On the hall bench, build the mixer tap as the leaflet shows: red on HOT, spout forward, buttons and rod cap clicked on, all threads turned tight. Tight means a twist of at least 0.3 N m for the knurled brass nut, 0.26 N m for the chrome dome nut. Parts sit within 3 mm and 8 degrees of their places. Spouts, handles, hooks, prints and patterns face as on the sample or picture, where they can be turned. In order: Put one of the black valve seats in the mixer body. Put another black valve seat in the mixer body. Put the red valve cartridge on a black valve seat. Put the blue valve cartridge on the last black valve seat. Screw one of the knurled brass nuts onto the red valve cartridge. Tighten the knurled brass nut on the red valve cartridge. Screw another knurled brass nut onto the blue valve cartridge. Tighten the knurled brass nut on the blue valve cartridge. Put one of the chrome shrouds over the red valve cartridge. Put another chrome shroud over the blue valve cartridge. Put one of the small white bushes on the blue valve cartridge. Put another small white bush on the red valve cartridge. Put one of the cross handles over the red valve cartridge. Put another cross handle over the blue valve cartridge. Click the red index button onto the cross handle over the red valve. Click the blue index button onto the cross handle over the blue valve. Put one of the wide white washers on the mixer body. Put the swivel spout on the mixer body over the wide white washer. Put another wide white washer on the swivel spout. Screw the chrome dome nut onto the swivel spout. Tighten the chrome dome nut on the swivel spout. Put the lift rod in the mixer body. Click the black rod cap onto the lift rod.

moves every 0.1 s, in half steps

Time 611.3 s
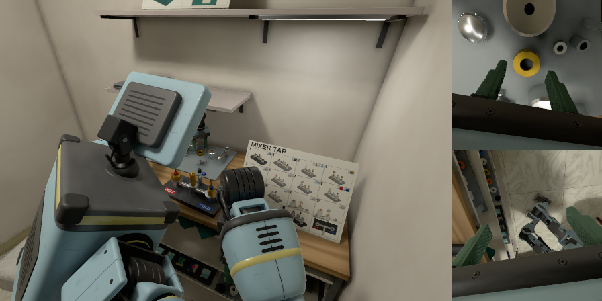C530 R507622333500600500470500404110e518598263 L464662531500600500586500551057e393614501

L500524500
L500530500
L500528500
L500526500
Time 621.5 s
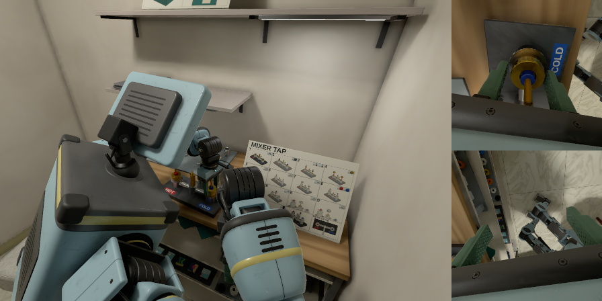C530 R507622333500600500470500404110e518598263 L486657430500600501438501422054e433615486

L499500498500496500500
L500500500500472500500e498490501
L500500500500442500500
L500498500500416500500
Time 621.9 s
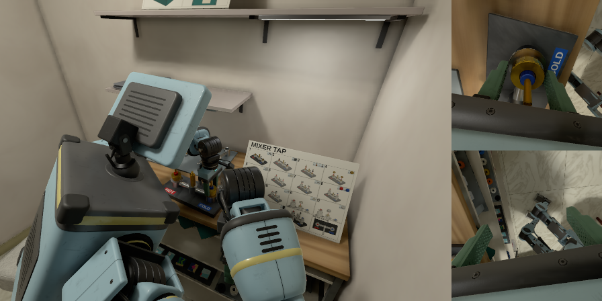C530 R507622333500600500470500404110e518598263 L486657430500600501456501410054e433614486

L500500500500400500500
L500500500500392500500
L500500500500390500500
L500500500500390500500e497490502
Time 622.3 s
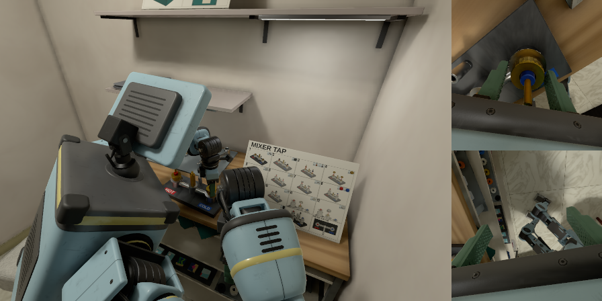C530 R507622333500600500470500404110e518598263 L486656430500600501521501402054e433614486

L500500500500390500500
L500498500500390500500
L502500499499390498500
L502500499499390498500
